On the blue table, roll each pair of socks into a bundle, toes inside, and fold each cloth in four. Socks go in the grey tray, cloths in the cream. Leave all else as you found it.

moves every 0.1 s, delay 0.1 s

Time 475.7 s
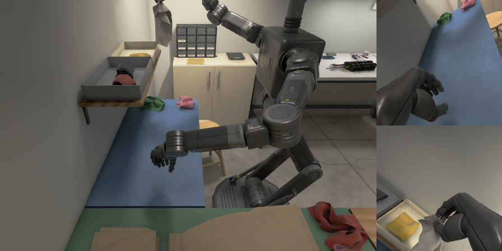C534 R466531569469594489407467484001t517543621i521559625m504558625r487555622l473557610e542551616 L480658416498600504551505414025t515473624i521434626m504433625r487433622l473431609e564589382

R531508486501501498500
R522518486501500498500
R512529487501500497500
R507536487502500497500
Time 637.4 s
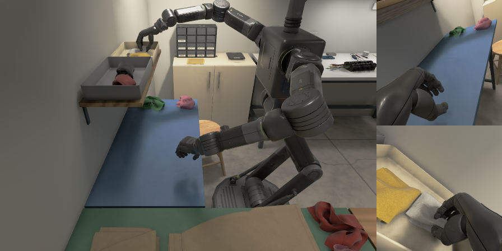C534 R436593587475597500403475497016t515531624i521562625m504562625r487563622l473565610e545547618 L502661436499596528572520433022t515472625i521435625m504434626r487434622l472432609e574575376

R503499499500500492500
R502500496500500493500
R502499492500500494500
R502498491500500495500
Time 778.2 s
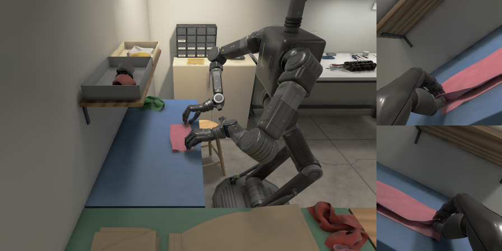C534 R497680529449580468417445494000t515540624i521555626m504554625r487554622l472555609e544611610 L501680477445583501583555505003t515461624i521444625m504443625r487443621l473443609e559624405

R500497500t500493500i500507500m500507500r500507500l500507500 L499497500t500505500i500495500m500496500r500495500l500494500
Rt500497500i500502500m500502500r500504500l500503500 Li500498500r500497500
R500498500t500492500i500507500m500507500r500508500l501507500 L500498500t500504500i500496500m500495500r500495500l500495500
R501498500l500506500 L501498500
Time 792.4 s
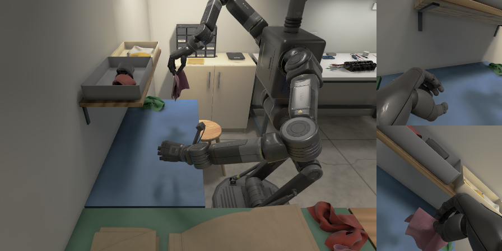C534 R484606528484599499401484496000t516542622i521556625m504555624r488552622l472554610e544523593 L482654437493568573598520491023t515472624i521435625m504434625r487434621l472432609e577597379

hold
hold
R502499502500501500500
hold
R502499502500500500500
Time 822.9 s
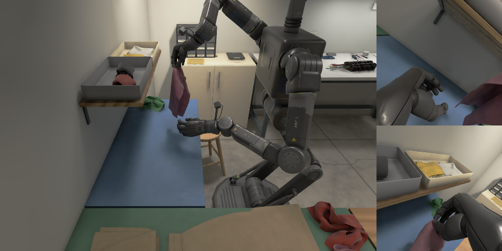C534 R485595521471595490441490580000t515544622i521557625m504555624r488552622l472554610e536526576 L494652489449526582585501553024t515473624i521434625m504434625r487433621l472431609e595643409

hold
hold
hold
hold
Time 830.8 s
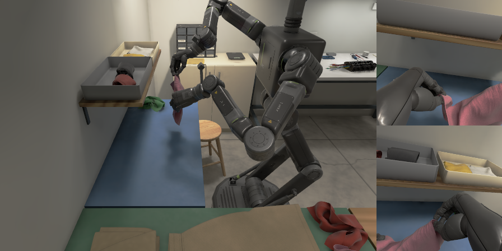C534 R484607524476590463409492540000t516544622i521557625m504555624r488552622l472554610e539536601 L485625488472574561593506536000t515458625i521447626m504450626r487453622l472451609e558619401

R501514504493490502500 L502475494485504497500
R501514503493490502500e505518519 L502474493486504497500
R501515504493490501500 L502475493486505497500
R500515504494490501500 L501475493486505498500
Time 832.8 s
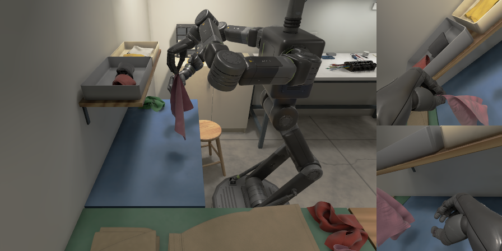C534 R485631527503556417400497494016t515531624i521563625m504563625r487563622l472565610e549578627 L486587486491598484599510505000t514457625i521447626m504450626r487453622l472451609e529564419

R503498517490500498500t500498500i500502500m500502500r500502500 L500497508494499500500e497484515
R502497516490500498500t500498500i500503500m500502500r500502500l500502500 L500497507493500500500e497486515
R502498516490500498500i500502500 L501497507493500500500e498485515
R503497514491499498500m500501500r500501500 L501496506494499500500e499485514
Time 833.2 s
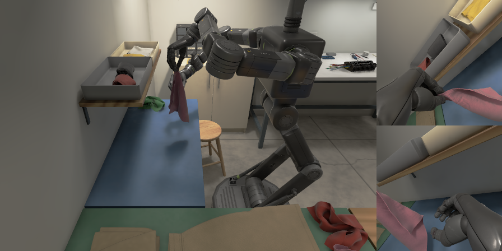C534 R486629534504542410400499495021t515529624i521565625m504565625r487566622l472567610e557584632 L486586490491596474599510505000t514457625i521447626m504450626r487453622l472451609e527557426

R503498509495500499500 L501497504
R501498502498500500500
hold
hold
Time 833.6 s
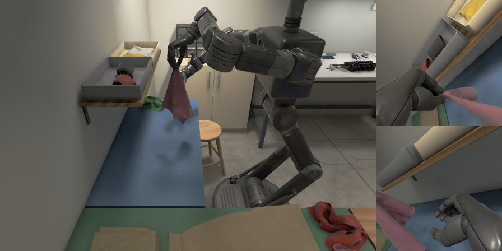C534 R486629537505536407400500494022t515528624i521566625m504566625r487566622l472568610e561587634 L486586492492595470599510505000t514457625i521447626m504450626r487453622l472451609e527553429

L501499498
hold
R502499499
R502498497 L502499498
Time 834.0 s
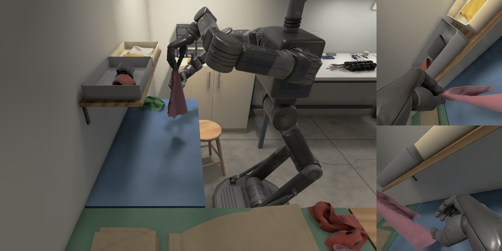C534 R486629537505536407400500494022t515528624i521566625m504566625r487566622l472568610e561587634 L486586491492595470599510506000t514457625i521447626m504450626r487453622l472451609e527553429

hold
hold
L501499498
hold
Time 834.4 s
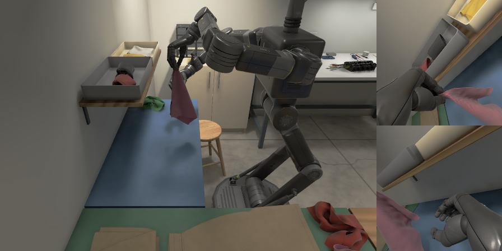C534 R486629536505536407400500494022t515528624i521566625m504566625r487566622l472568610e560587634 L486586491492595470599510505000t514457625i521447626m504450626r487453622l472451609e527553429

hold
hold
hold
hold
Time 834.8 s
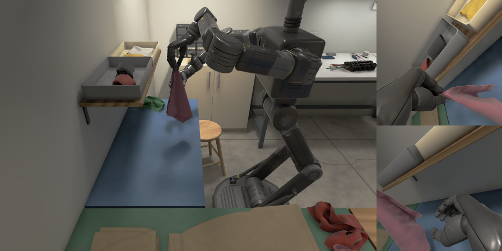C534 R486629536505536407400500494022t515528624i521566625m504566625r487566622l472568610e560587634 L486586491492595470599510505000t514457625i521447626m504450626r487453622l472451609e527553429

hold
R501499499
hold
hold
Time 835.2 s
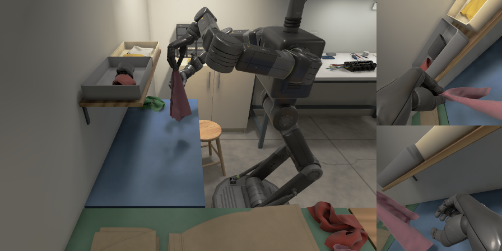C534 R486629536505536407400500494022t515528624i521566625m504566625r487566622l472568610e560587634 L486586491492595470599510505000t514457625i521447626m504450626r487453622l472451609e527553429

hold
hold
hold
hold
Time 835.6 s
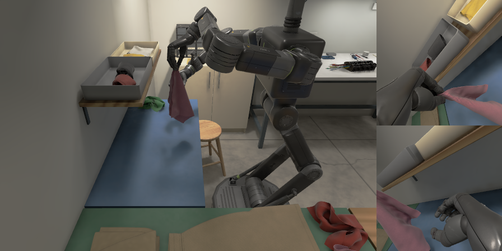C534 R486629536505536407400500494022t515528624i521566625m504566625r487566622l472568610e560588634 L486586491492595470599510505000t514457625i521447626m504450626r487453622l472451609e527553429

hold
hold
hold
hold
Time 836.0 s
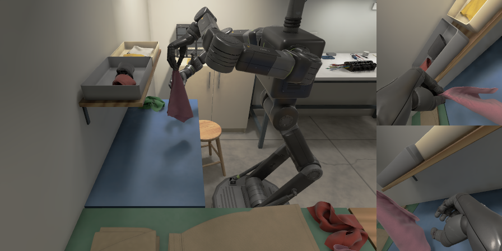C534 R486629536505536407400500494022t515528624i521566625m504566625r487566622l472568610e560588634 L486586491492595470599510505000t514457625i521447626m504450626r487453622l472451609e527553429

hold
hold
hold
hold
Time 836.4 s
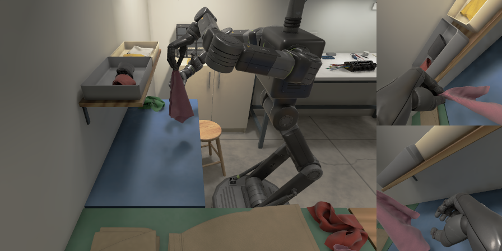C534 R486629536505536407400500494022t515528624i521566625m504566625r487566622l472568610e560588634 L486586491492595470599510505000t514457625i521447626m504450626r487453622l472451609e527553429

hold
hold
hold
hold
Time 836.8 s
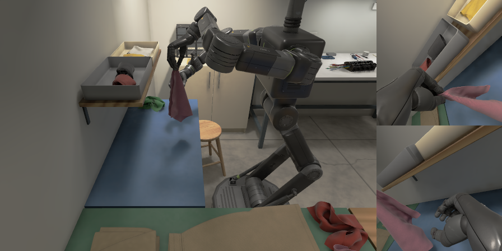C534 R486629536505536407400500494022t515528624i521566625m504566625r487566622l472568610e560588634 L486586491492595470599510505000t514457625i521447626m504450626r487453622l472451609e527553429

hold
hold
hold
hold
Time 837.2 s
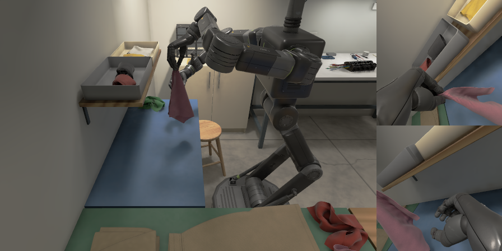C534 R486629536505536407400500494022t515528624i521566625m504566625r487566622l472568610e560588634 L486586491492595470599510505000t514457625i521447626m504450626r487453622l472451609e527553429

hold
hold
hold
hold
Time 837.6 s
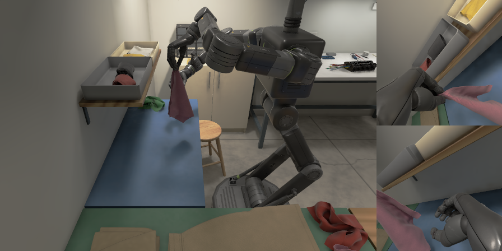C534 R486629536505536407400500494022t515528624i521566625m504566625r487566622l472568610e560588634 L486586491492595470599510505000t514457625i521447626m504450626r487453622l472451609e527553429

hold
hold
hold
hold
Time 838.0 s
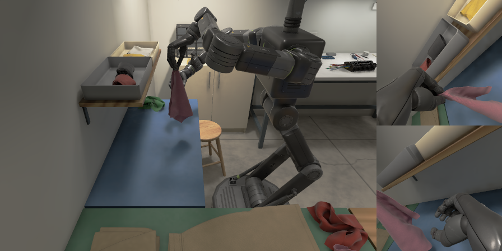C534 R486629536505536407400500494022t515528624i521566625m504566625r487566622l472568610e560588634 L486586491492595470599510505000t514457625i521447626m504450626r487453622l472451609e527553429

hold
hold
hold
hold
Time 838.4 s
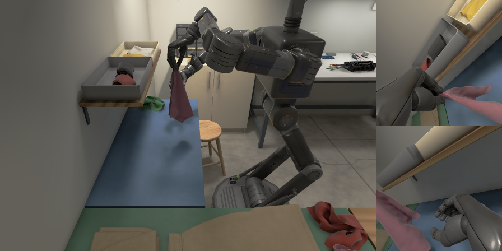C534 R486629536505536407400500494022t515528624i521566625m504566625r487566622l472568610e560588634 L486586491492595470599510505000t514457625i521447626m504450626r487453622l472451609e527553429

hold
hold
hold
hold
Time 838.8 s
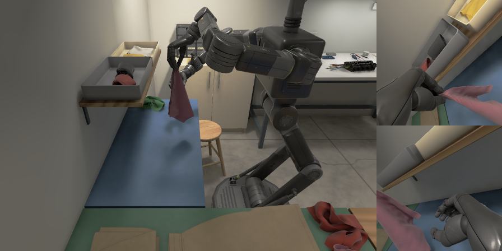C534 R486629536505536407400500494022t515528624i521566625m504566625r487566622l472568610e560588634 L486586491492595470599510505000t514457625i521447626m504450626r487453622l472451609e527553429

hold
hold
hold
hold
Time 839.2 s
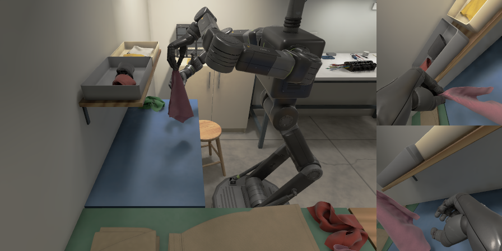C534 R486629536505536407400500494022t515528624i521566625m504566625r487566622l472568610e560588634 L486586491492595470599510505000t514457625i521447626m504450626r487453622l472451609e527553429

hold
hold
hold
hold
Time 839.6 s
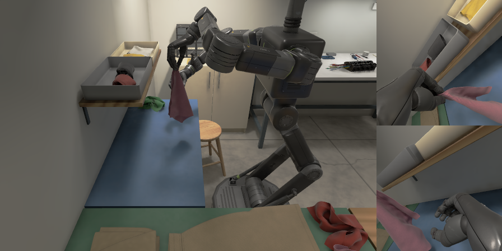C534 R486629536505536407400500494022t515528624i521566625m504566625r487566622l472568610e560588634 L486586491492595470599510505000t514457625i521447626m504450626r487453622l472451609e527553429

hold
hold
hold
hold
hold
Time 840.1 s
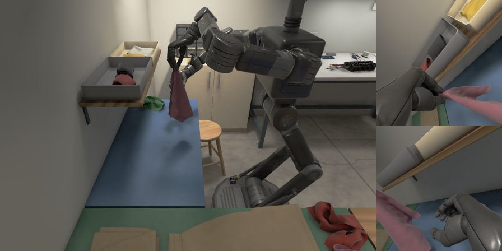C534 R486629536505536407400500494022t515528624i521566625m504566625r487566622l472568610e560588634 L486586491492595470599510505000t514457625i521447626m504450626r487453622l472451609e527553429

hold
hold
hold
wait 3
R495500487498497500500
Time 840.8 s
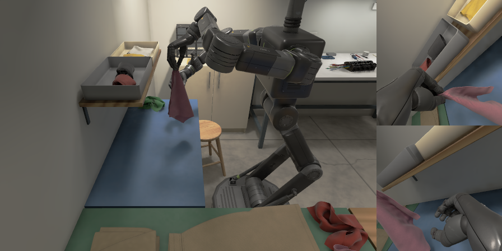C534 R486629536505536407400500494022t515528624i521566625m504566625r487566622l472568610e560588634 L486586491492595470599510505000t514457625i521447626m504450626r487453622l472451609e527553429

R489501474496495499500
R486501468496494499500
R486501469496493499500
R487501469496493500500
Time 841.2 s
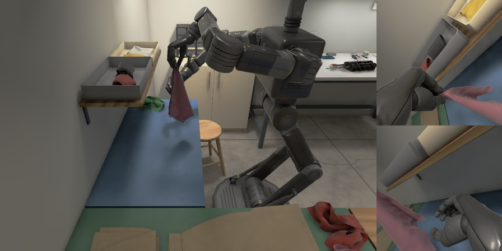C534 R482629528512532406401500488022t515528624i521566625m504566625r487566622l472568610e553590628 L486586491492595470599510505000t514457625i521447626m504450626r487453622l472451609e527553429

R489501471496494500500
R495501475
R501501480
R504502482
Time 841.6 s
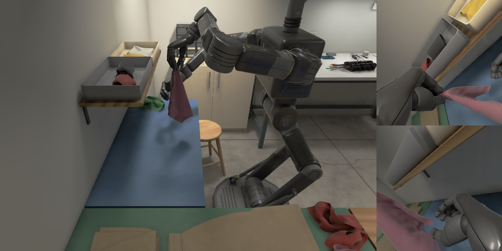C534 R478630516520527406402500479022t515528624i521566625m504566625r487566622l472568610e543593619 L486586491492595470599510505000t514457625i521447626m504450626r487453622l472451609e527553429

R504502481500500500500
R504502481
R504502483
R503501489
